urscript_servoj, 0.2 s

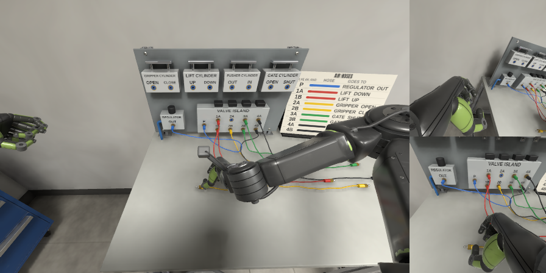R joints 100 31 -109 136 -137 76 -32, 390 -9 918, 9 52 -85, 93 -34 -11, 15, tips 17 25 107, 17 68 108, 7 43 74, -10 40 66, -22 39 60. L joints 86 102 -74 98 -45 57 -164, 408 432 1087, 14 -78 -61, -98 -17 -1, 15, tips 17 -25 106, 17 -68 108, 7 -43 74, -10 -40 66, -21 -39 60. Torso joints 364. Base. Camera 106 1 1342, 76 -1 -65, -2 -100 0
servoj([1.7535, 0.5437, -1.8962, 2.3777, -2.3912, 1.3193, -0.5560]) # right
rq_move(214) # right
set_thumb([0.017, 0.025, 0.107]) # right
set_index([0.017, 0.068, 0.108]) # right
set_middle([0.007, 0.043, 0.074]) # right
set_ring([-0.010, 0.040, 0.066]) # right
set_little([-0.022, 0.039, 0.060]) # right
servoj([1.5092, 1.7836, -1.2836, 1.7123, -0.7916, 0.9911, -2.8566]) # left
rq_move(214) # left
set_thumb([0.017, -0.025, 0.106]) # left
set_index([0.017, -0.068, 0.108]) # left
set_middle([0.007, -0.043, 0.074]) # left
set_ring([-0.010, -0.040, 0.066]) # left
set_little([-0.021, -0.039, 0.060]) # left
set_torso([0.364])
set_base([0.000, 0.000, 0.0000])

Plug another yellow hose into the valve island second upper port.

servoj([1.7098, 0.6100, -1.9900, 2.3603, -2.5183, 1.1035, -0.7202]) # right
set_thumb([0.018, 0.025, 0.107]) # right
set_little([-0.021, 0.039, 0.060]) # right
servoj([1.5068, 1.7863, -1.2930, 1.7152, -0.7872, 0.9822, -2.8662]) # left
set_index([0.017, -0.069, 0.108]) # left
set_ring([-0.010, -0.040, 0.065]) # left
set_torso([0.367])
set_base([0.000, 0.000, 0.0002])
